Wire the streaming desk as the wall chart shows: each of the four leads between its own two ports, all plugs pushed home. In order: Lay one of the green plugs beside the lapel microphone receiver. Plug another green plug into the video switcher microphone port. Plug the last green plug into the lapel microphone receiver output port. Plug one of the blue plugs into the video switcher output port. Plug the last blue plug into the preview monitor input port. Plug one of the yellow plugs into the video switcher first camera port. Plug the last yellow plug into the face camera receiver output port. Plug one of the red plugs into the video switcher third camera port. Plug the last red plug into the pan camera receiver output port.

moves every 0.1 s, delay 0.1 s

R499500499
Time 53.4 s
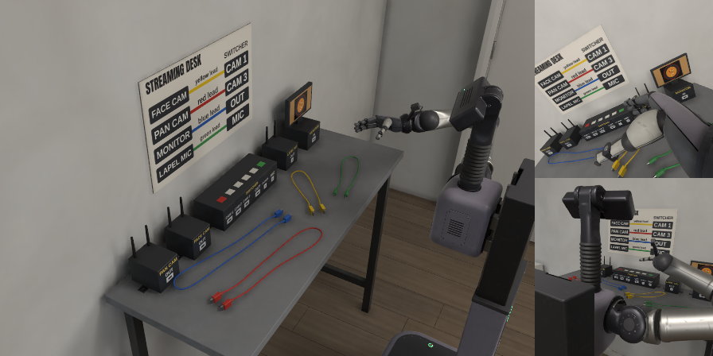C534 R581721650420523445443502582081t513490603i518589604m503590605r489590602e693732689

R499497499
R499491499e500492500
R500481499e500483500
R500473499e500475500
R500468499e500471500
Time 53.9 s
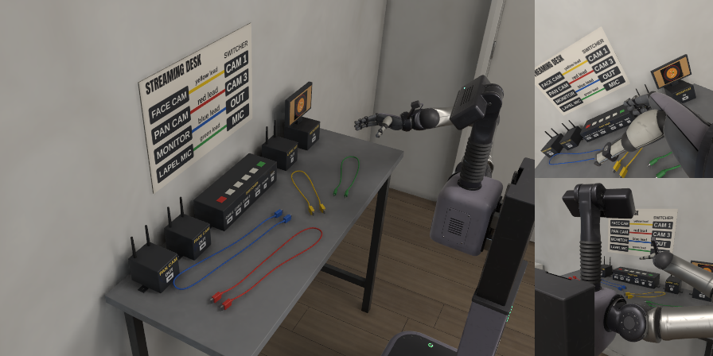C534 R581718650420523445443502582081t513490603i518589604m503590605r489590602e692730689

R499469499e500471499
R499473499e500474500
R499475499e500475500
R499479499e501477501
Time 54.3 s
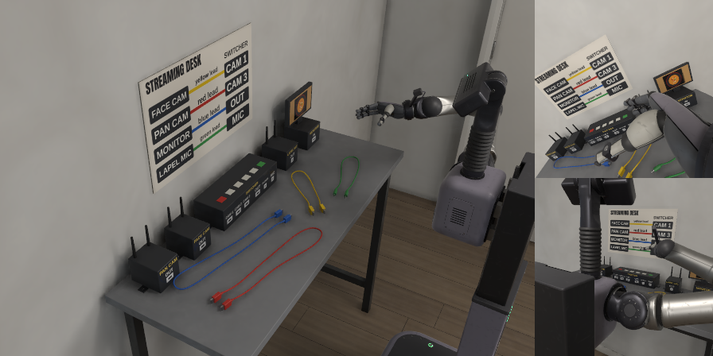C534 R581708650420523445443502582081t513490603i518589604m503590605r489590602e692720689

R499486499e501484501
hold
hold
hold
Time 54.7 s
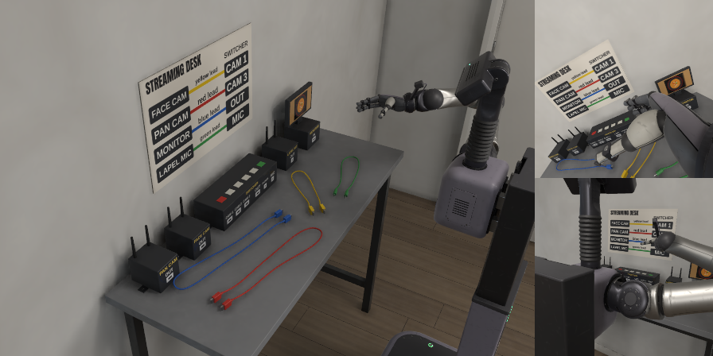C534 R581702650420523445443502582081t513490603i518589604m503590605r489590602e692713689

hold
Rm500498500
Ri498500500m500483498r500489501
Ri496500500m500460486r500467495
Ri496500500m501453466r501449473
Ri497500500m502468462r502458459
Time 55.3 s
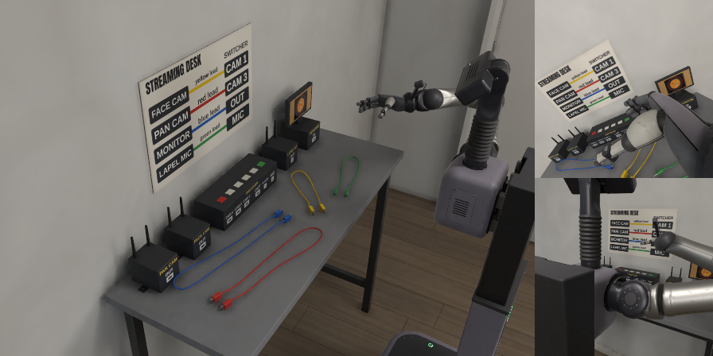C534 R581702650420523444443502582077t513490603i516589604m503568602r489575603e692713689

Rm501488473r502480461
hold
hold
R496521502505494495500t500501500i500499500
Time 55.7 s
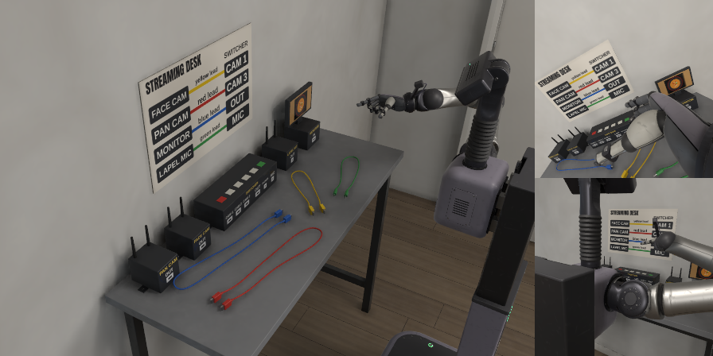C534 R581702650420523445443502582061t513489603i513589604m505537564r492534558e692713689

R493542505509489489500t500508501i500492501e500516505
R491557508513485486500t500511497i500486492e498519506
R490561509514484485500t500514491i500485488
R490562508515483485500t500513487i500489488
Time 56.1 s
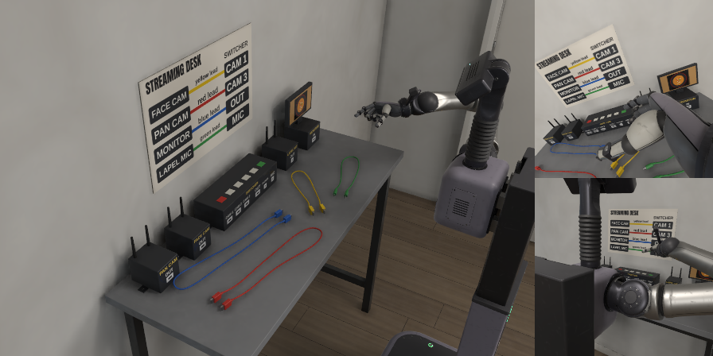C534 R580714651429535439435501576048t513497604i513579604m505537563r492533556e692717690

R489562507516483486500t500511490i500490494
R489562507517483487500t500511494i501490498
R490562507517484488500t501510498i502490500
R490563507518484489500t501512499i501488500
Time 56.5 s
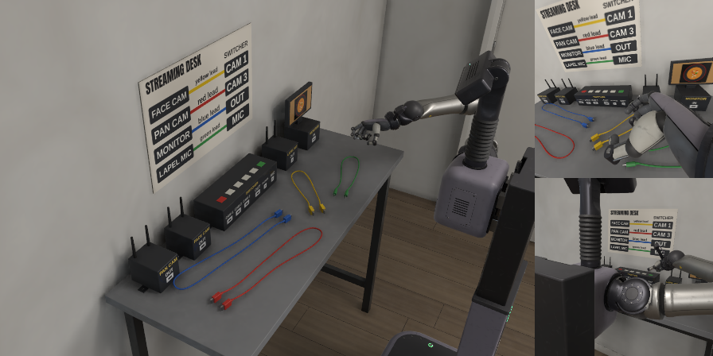C534 R577737654450558435421500561025t513513591i513563592m505537563r492533556e688718692

R490563506518483490500i500495500
R490563506519483491500i501495500
R490562506519483491500t501504500
R490562506520484492500t500495500i501496499m500500499r500500499
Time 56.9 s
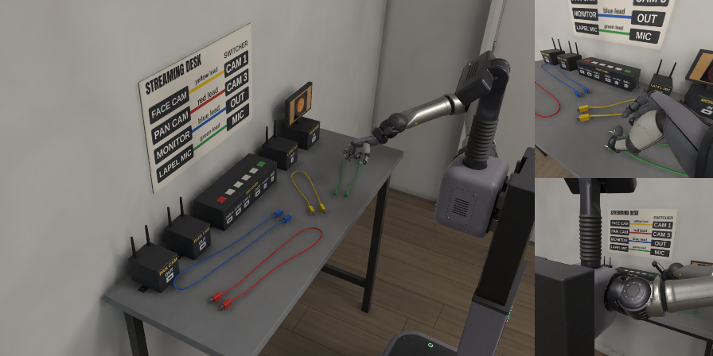C534 R574760657471576442410500544009t514524591i515555592m505537563r492533556e679715694

R491559505519485493500t500498500i500499499
R494541503514489496500t500502500
Rt500504500
R500505500t500500499i500498499
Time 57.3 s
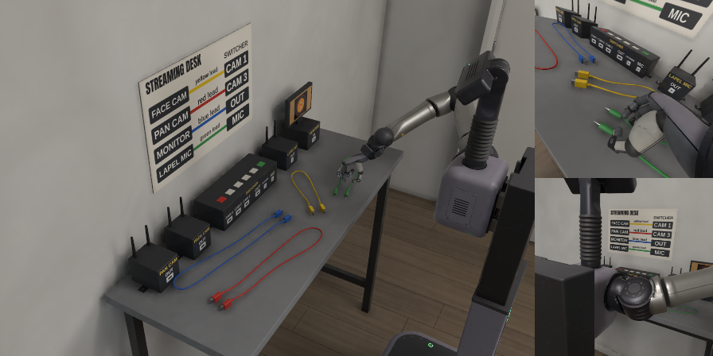C534 R571781660488589456404500527008t514524591i515552591m505537562r492533555e665713694

Rt500502498i500495498m500500499r500500499
R500499499t500500499i500499500m500500501r499500500
Rt500504499i500498499m501500500r500500499
Rt500501501i499503501m500500501r500500501
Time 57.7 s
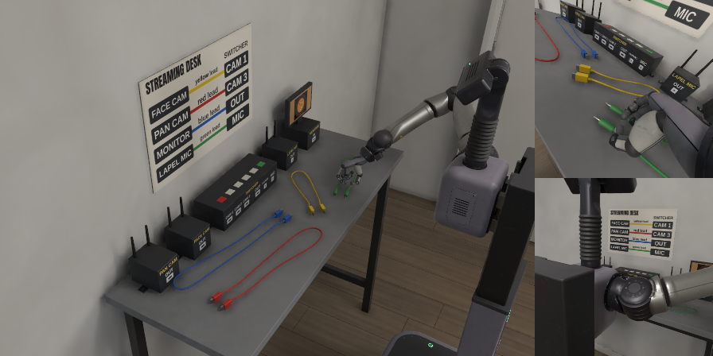C534 R572782660489590458403500525004t514526589i515549590m505537561r492533555e664713694

hold
hold
hold
R500498498
hold
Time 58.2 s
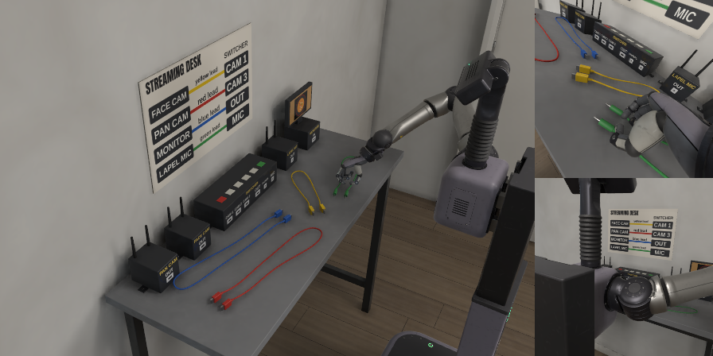C534 R571782660489590458403500526004t514527590i515552591m505537562r492533555e664713694

hold
hold
R499507500
R500514501
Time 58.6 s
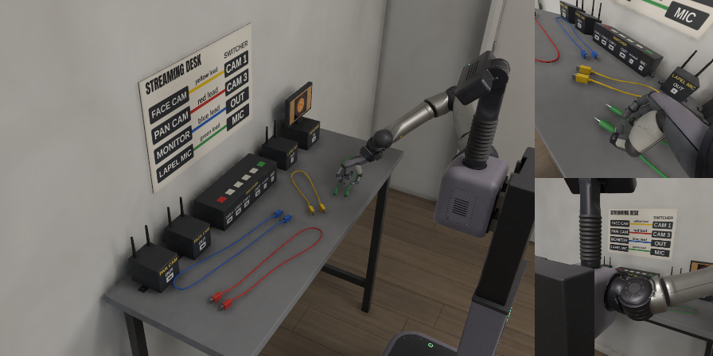C534 R571782660489590458403500526004t514527590i515552591m505537562r492533555e664713694

R500518501
R500517501
R500515500
R500514499
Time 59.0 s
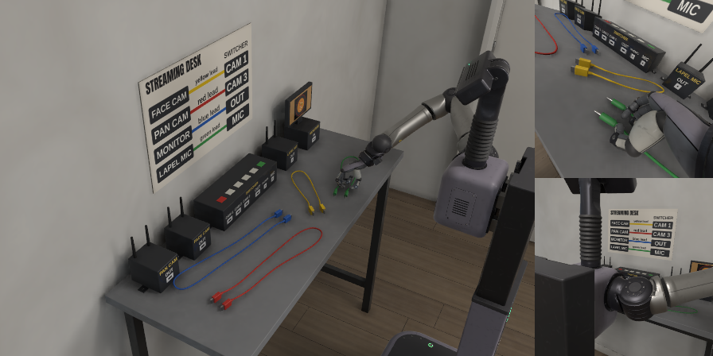C534 R571788661489590458403500526004t514527590i515552591m505537562r492533555e662716695

hold
R500504499
hold
hold
Rt500504500i501495500
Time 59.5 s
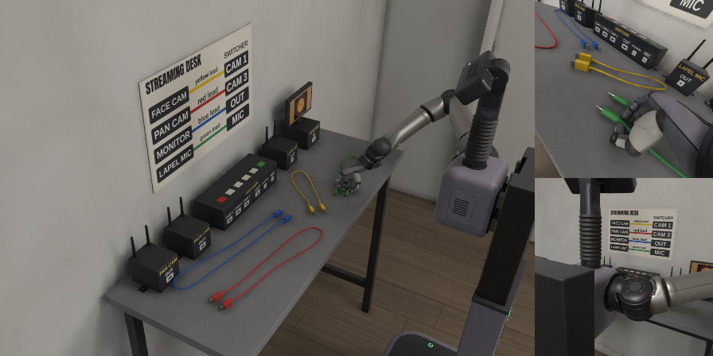C534 R571791661489590458403500526004t515528590i515552591m505537562r492533555e662717695

hold
hold
Rt500503500i500495500
Rt500498500i500499500
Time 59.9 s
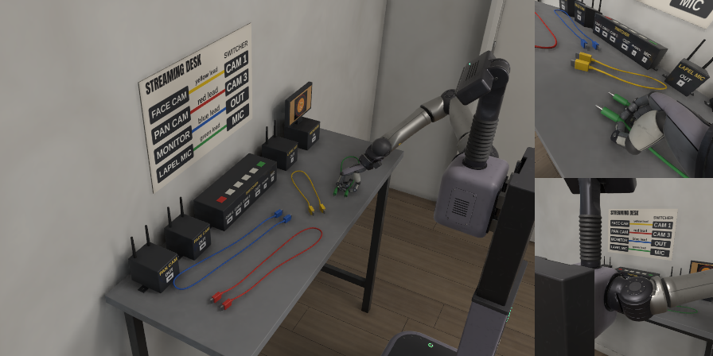C534 R571791661489590458403500526000t515531590i516547592m505536562r492533555e662717695

Rt500502499i500497498m500500499r500500499
Rt500506497i501493496m500500497r500500497
Rt500506498i501494498
R499493499t500504498i501495498m500500497r500500497
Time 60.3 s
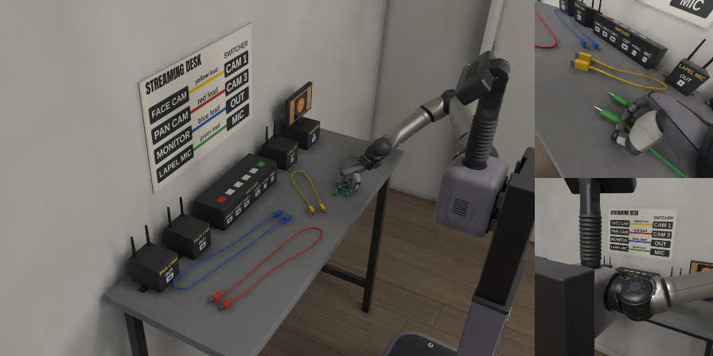C534 R571791661489590458403500526000t515531589i516546591m505536560r492534554e662717695

R499481500499501499500t500505498m500500497
R496473502499506499500i501495497r500500498
R493474506499513498500m500500497r500500498
R489479510499520497500r500500498
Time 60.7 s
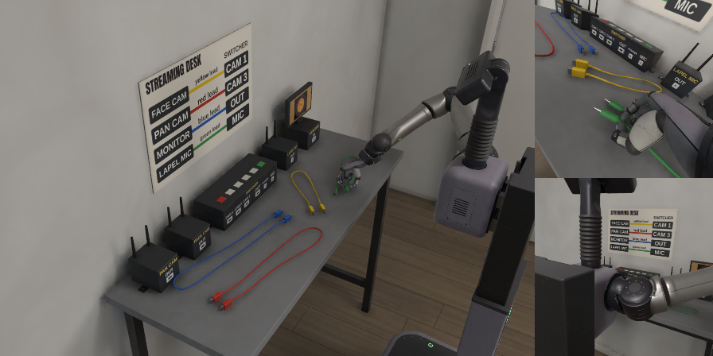C534 R571785661488590458404501530000t515531590i516546591m505537557r492534551e663714694

R487484514498525496500m500500498r500500498
R485487515498527496500m500500498r500501498
R485489516497528496500
R484491515497528496500
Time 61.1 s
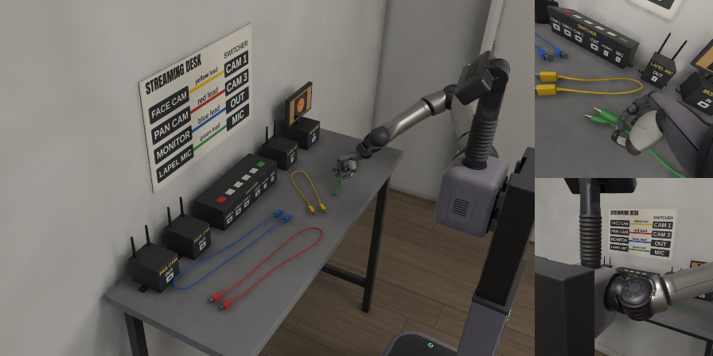C534 R565779667479589460420507559000t514531590i516546591m505537554r492534548e660711693

R484493515497527496500m500501499r500501499
R485496514497527496500e481497496
R485497515496527497500
R485498515496528497500
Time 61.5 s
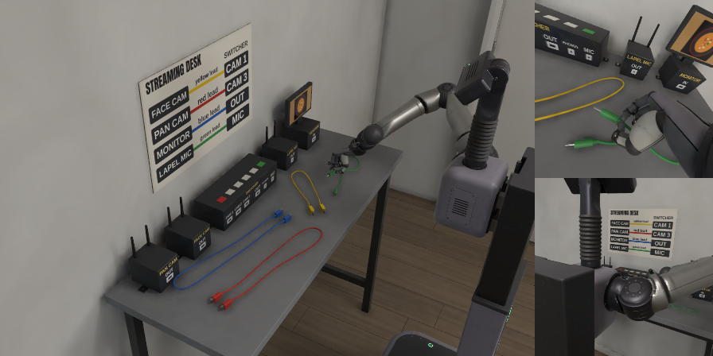C534 R560777673471589465444514582000t514531590i516546591m505538553r492535547e653710692

R485499515496528498500
R485500514496528498500
R485501514495527498500
R485502514495527499500
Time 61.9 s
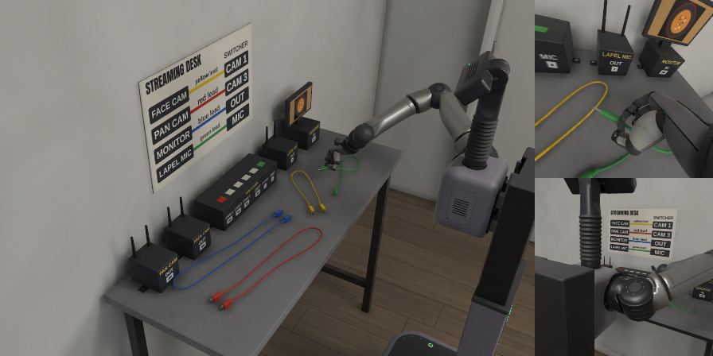C534 R555777678463588470471520594000t514531590i516546591m505538553r492535547e647709690

R486504514495527499500t501507497i501493497r500501500
R486506514496528500500t501508496i501492496
R485507514496528500500t501509495i502491495
R485509514495527501500t501511495i502490494
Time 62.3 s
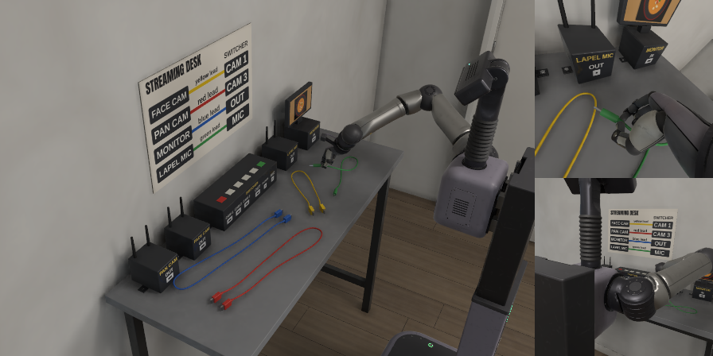C534 R549779684455587479504526597000t515531590i516545591m505538553r492536547e639709687

R485510514495527501500t502512494i503489493
R485512514495527501500t502513493
R485513514496528502500i503488493
R488510511497523501500
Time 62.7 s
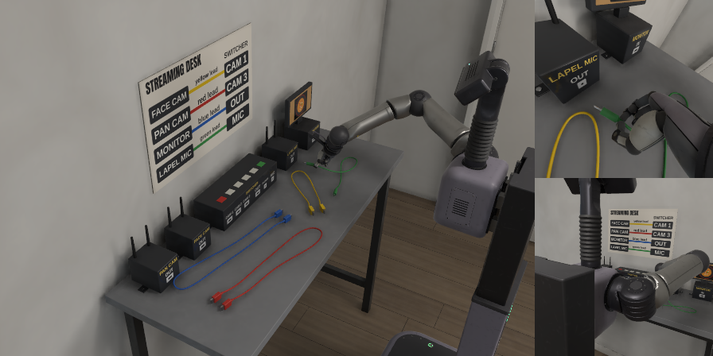C534 R544783690449585489535532588000t514532590i516545591m505538553r492536547e629712683

R493506506
R498501501499505501500
R500499499t501509495i502491495
Rt501506497i501494497
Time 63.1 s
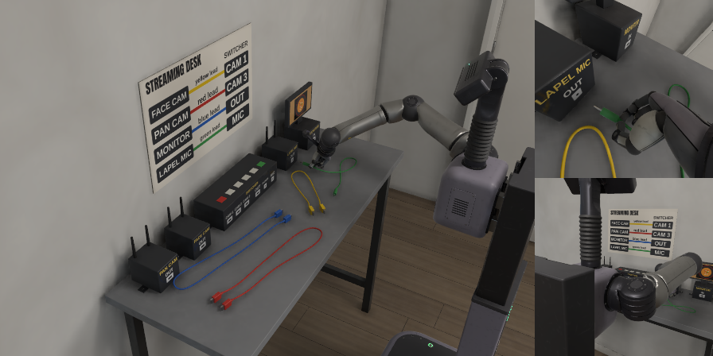C534 R541785693446584495548535581000t514532590i516545592m505538553r492536547e624716680

hold
hold
R492498503498503495500t501508496i501493496
R485497507496506491500
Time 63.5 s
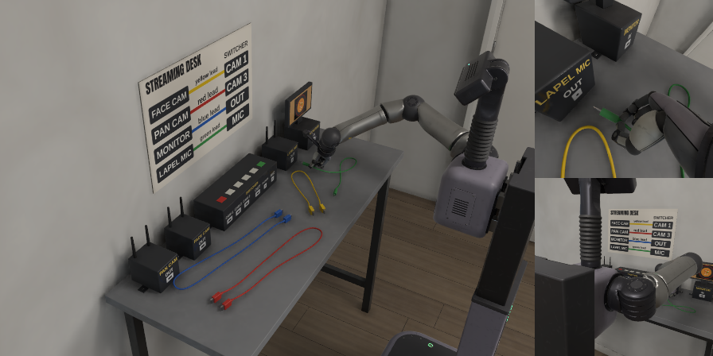C534 R541785693447584495548535581000t514532590i516545592m505538553r492536547e624716680

R482498508496506492500
R485499506497504495500t501510495i502491494
R492499503t502511494i503489493
R497498501i502490494
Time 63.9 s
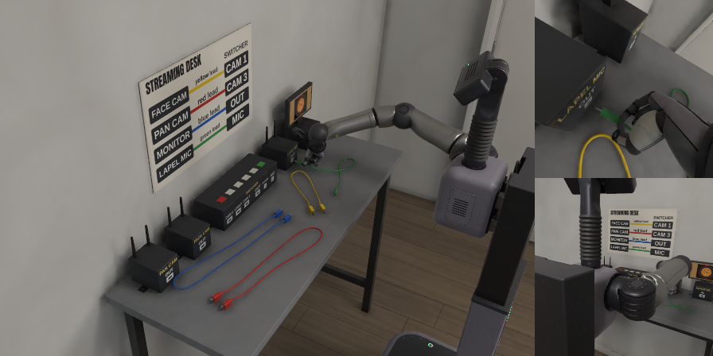C534 R535785696454589494556534576000t514532590i516545592m505538553r492536547e616720675

Rt501508496i501492496
hold
hold
R499499500500501499500i502492495
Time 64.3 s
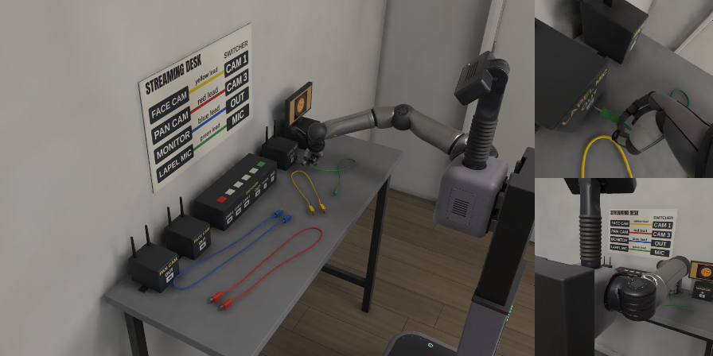C534 R535785696454589494556534575000t514532590i516545592m505538553r492536547e615721674

R497499502
R495499502
R495499502
R495498502
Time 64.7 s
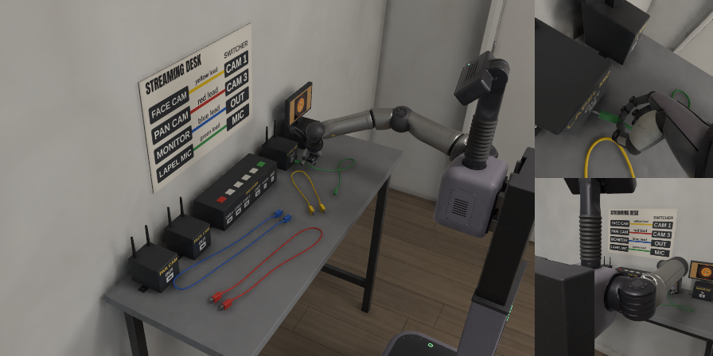C534 R534785697455589495557534575000t514532590i518545592m505538553r492536547e614722672

R495498502
R494499502t503510495i499491495
R494500502t503509496i499492496
R494499502
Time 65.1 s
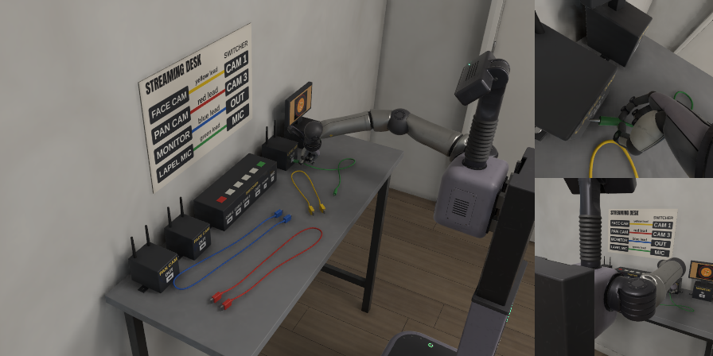C534 R532785698455589495557534575000t512532590i518545592m505538553r492536547e612724671

R494498502t504510495i500490494
R494499502t505512493i501488492
R494499502t506514492i502487491
R494500502t507515491i502486490
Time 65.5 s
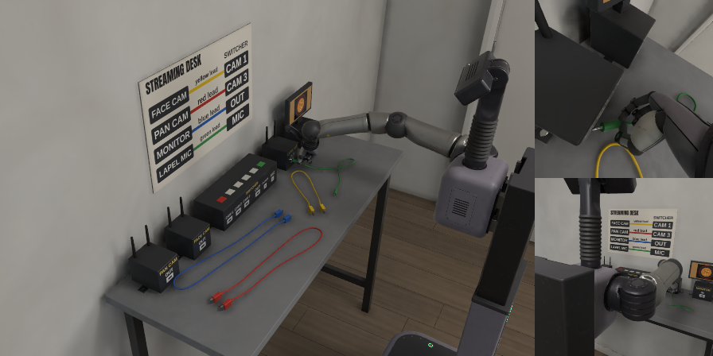C534 R530785699455589494557534575000t510533590i517544592m505538553r492536547e610726668

R494499503t508516490i503485489
R494499503t508516490
R494499503
hold
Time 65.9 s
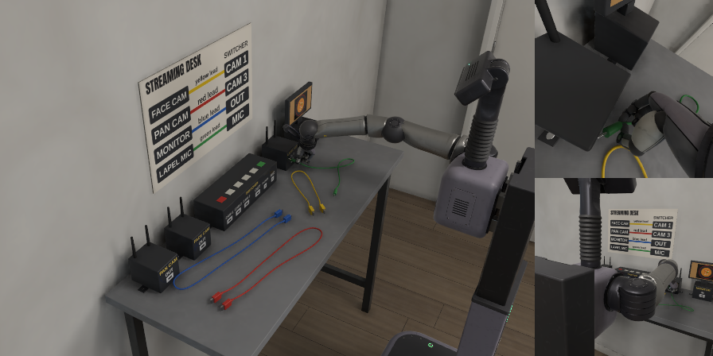C534 R528785701455589494557534575000t507534589i516543591m505538553r492536547e607729664

hold
R502499498
R506499496
R508499495
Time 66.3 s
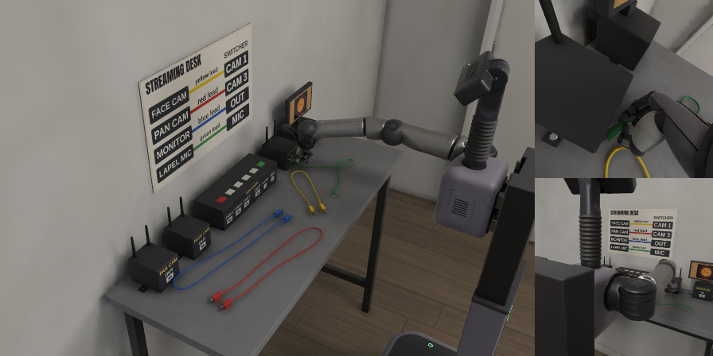C534 R528785701455589495557534575000t507534589i516542591m505538553r492536547e606730663

R509499495t510514493i503488491
R506499496t509510496i502492494r500500499
R504499497t508507498i501494496
hold
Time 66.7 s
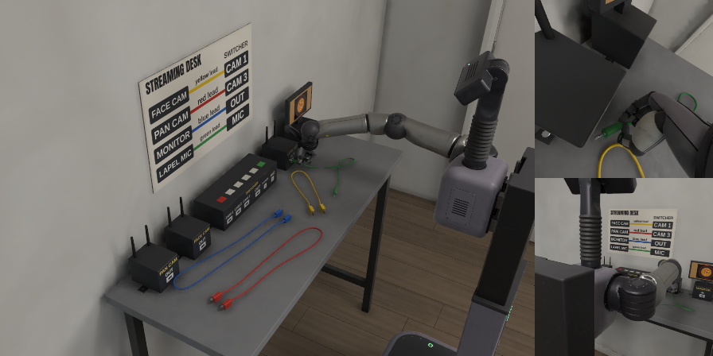C534 R530785699455589495557534575000t507534589i516542591m505538553r492536547e609726667

Rt508508497
hold
hold
hold
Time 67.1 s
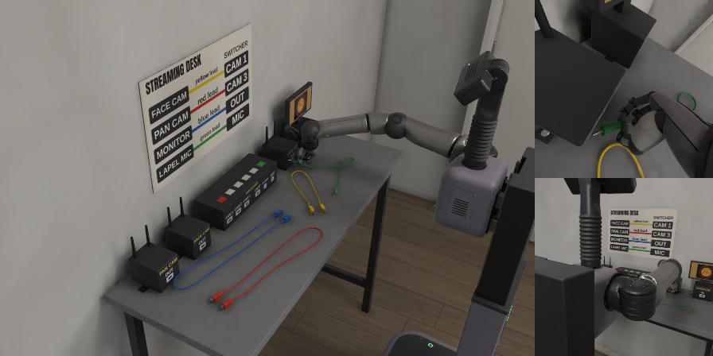C534 R530785699455589495557534575000t508534590i518542592m505538553r492536546e610726668

hold
hold
hold
R505499497
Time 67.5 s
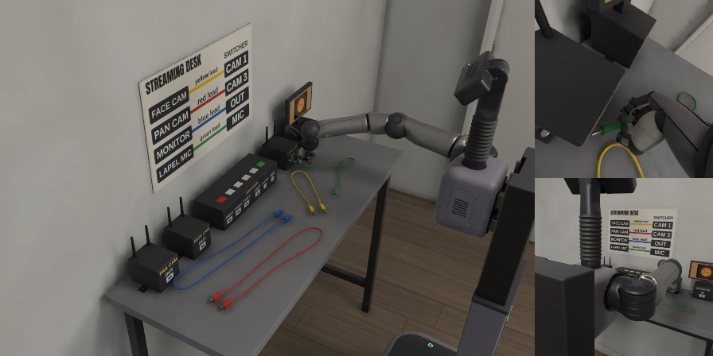C534 R530785699455589495557534575000t508534590i518543592m505538553r492536546e610726668

R508499495t507505498i499495497r500500501
R511498493t507504499i499496498m500500502r500499502
R511499493
R511498492i501495497m500500503r500499503
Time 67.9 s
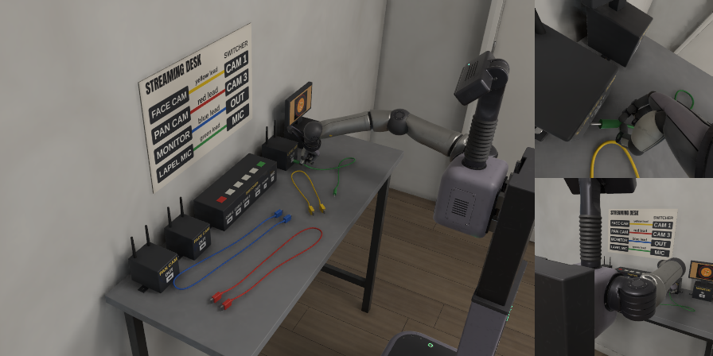C534 R533785698455589495557533575000t509533591i516543593m505537554r492536548e612724670

R510499493
R507499494
R504499497
hold
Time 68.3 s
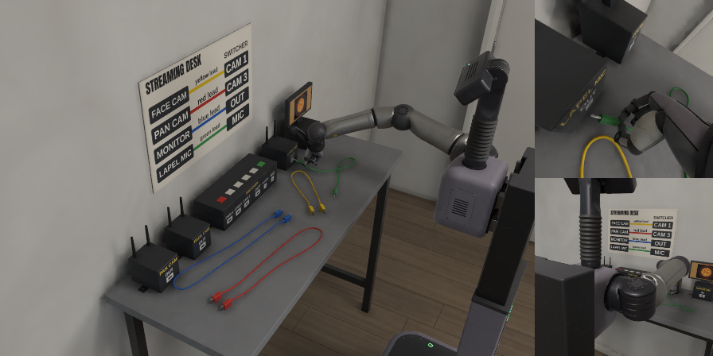C534 R536785696455589495557534575000t511532591i517544593m505537556r492535550e615721673

hold
Rm500499501
Rt504504497i500498497m500499502r500500502
Rt504499499i499503499m500499504r500499504
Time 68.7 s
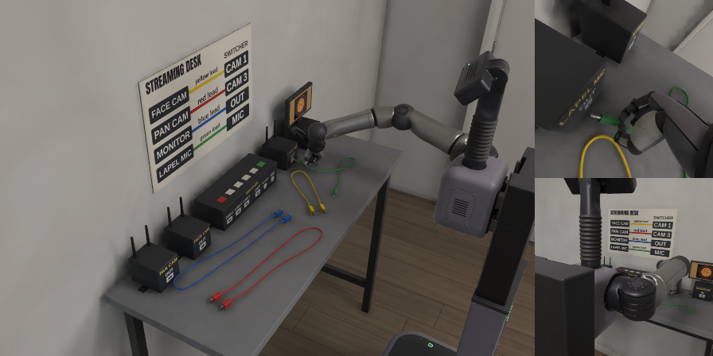C534 R536785696455589495557534575000t511532591i517544593m505537557r492535550e615721674

Rt503495500i498507499m500500505r500499504
Rt503495500i499507500r500499503
Ri499505500r500500502
Rm500500501
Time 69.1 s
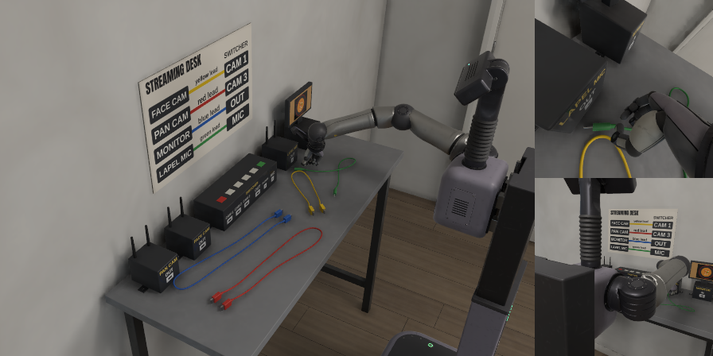C534 R536785696455589495557534575004t514527591i515551592m505537562r492534555e615721674

hold
R501497498
R505487496
R510475494
R514466492
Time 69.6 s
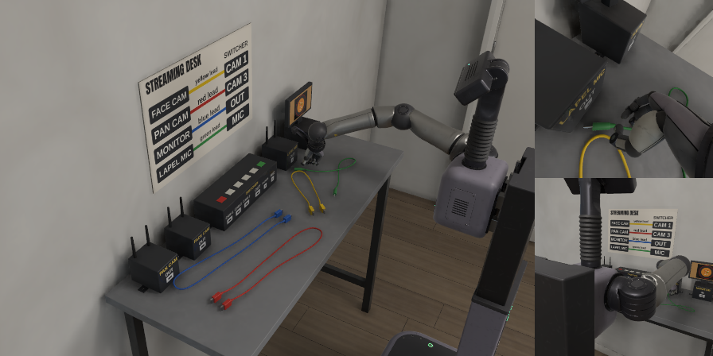C534 R536784696455589495557534575005t515527591i515552592m505536562r492534555e616720674

R515465491
R511475493
hold
hold
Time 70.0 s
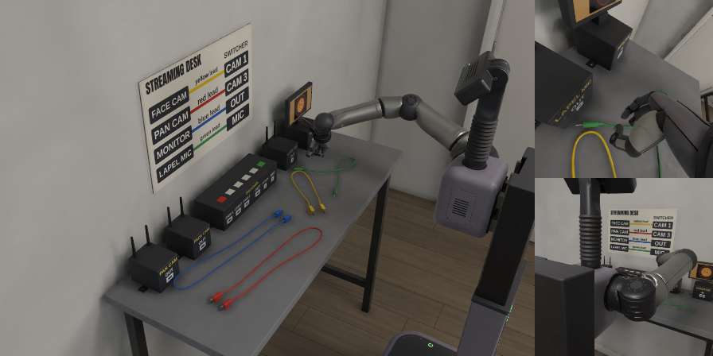C534 R541773693454589495557534575005t515527591i515552592m505536562r492534555e621712677

hold
hold
R504498493502489500500
R508498488504477500500
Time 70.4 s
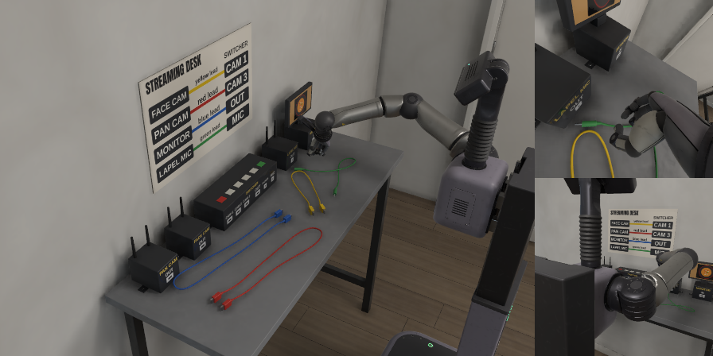C534 R541772693455589495557534575005t515527591i515552592m505536562r492534555e621712677

R511498484506469500500
R513498483506468500500
R512499483506468500500
R512500483506467500500
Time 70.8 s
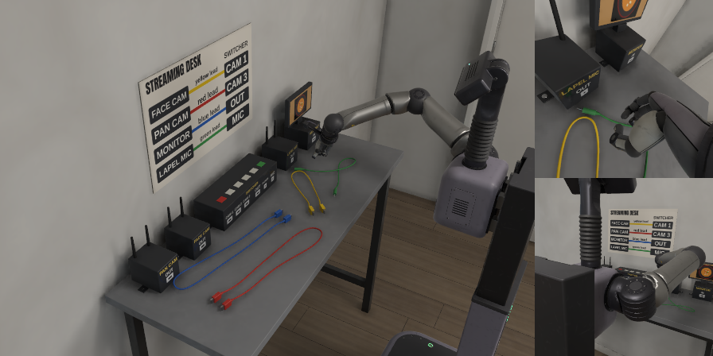C534 R544772688458590486531529591005t515527591i515552592m505536562r492534555e628709681

R511502483506467501500
R511502482505467502500
R511503482505467503500e525505514
R511503483505467503500
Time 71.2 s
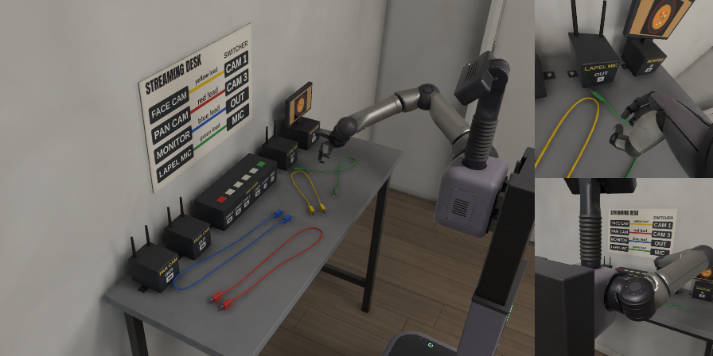C534 R548772682464591477493522597005t515527591i515552592m505536562r492534555e637707685

R511504483505468504500
R512505483504468504500
R512506482503468504500
R511506483503467505500
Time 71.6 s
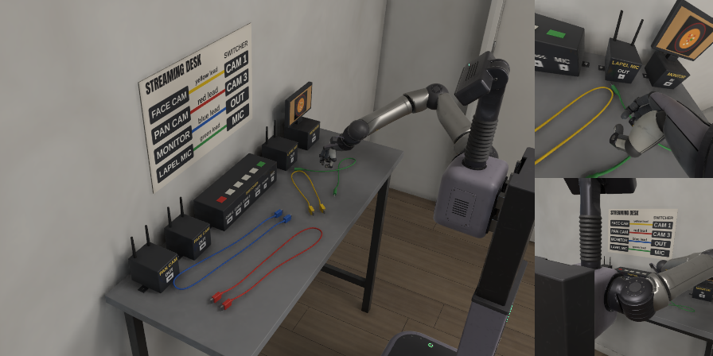C534 R552774676471591470454515588005t515527591i515552592m505536562r492534555e645709690

R511507483503467505500
R511509483502467506500
R511510483501467506500
R511511483501468506500
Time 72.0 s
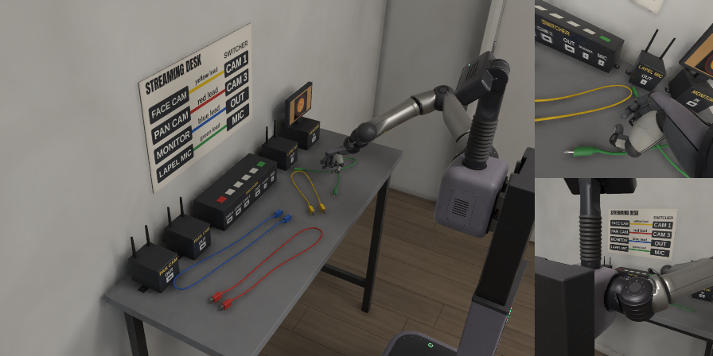C534 R557777670481590462420508559005t515527591i515552592m505536562r492534555e654713693

R510511483501468506500e510516506
R510511483501469505500
R506507489500478504500
R503503494
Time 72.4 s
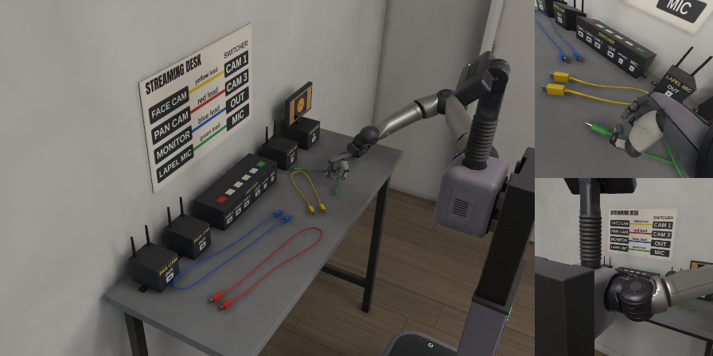C534 R560781664489590458404502529005t515527591i515552592m505536562r492534555e656717695

hold
hold
hold
hold
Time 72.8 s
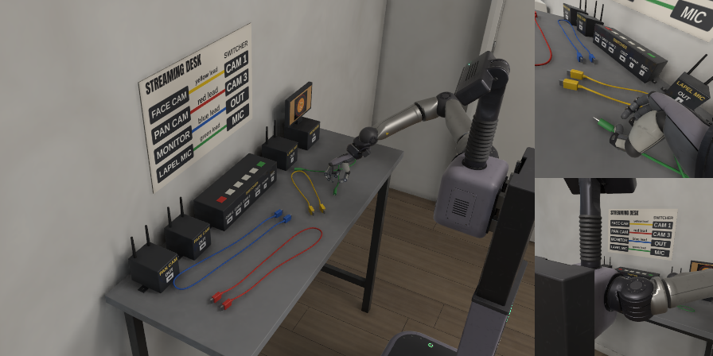C534 R561782663492590456402500519005t515527591i515552592m505536562r492534555e657720695

hold
hold
R500500499
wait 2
R499506499501499500500
R499513499
R499517499
R500517499
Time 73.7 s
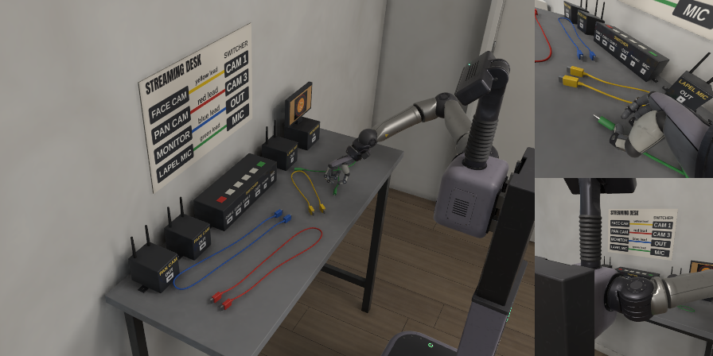C534 R561785663492590457402500518005t515527591i515552592m505536562r492534555e656720695

R501515499
R500513499
R500509499
hold
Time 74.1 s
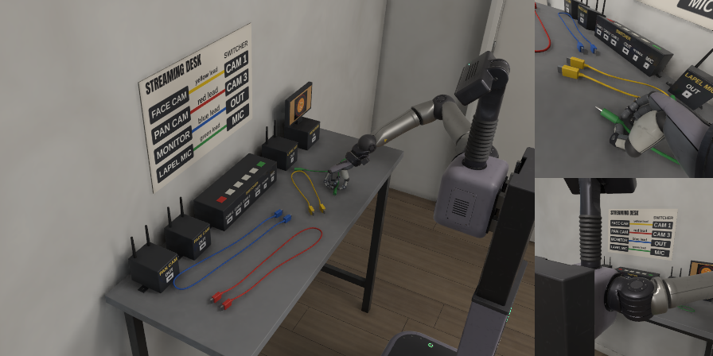C534 R561790663492590457402500518005t515527591i515552592m505536562r492534555e655722695

hold
hold
Rt500505500i501495500
hold
Ri500495500
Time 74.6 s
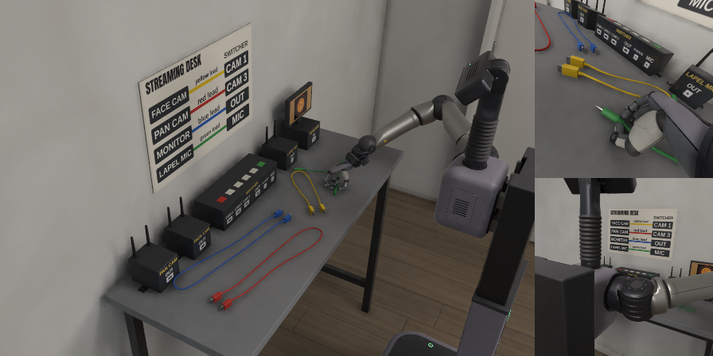C534 R561791663492590457402500518001t515529590i516550592m505536562r492534555e654723695

Rt499503500i500495500
Rt499500499i500498499
R500501499500500500500t500504497i501495497m500500498r500500498
Rt501507496i502492495m500500497
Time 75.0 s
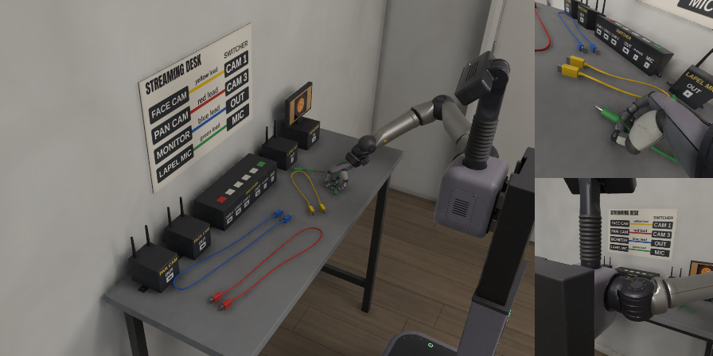C534 R561791663492590457402500518000t515531590i516546591m505536562r492534555e654723695

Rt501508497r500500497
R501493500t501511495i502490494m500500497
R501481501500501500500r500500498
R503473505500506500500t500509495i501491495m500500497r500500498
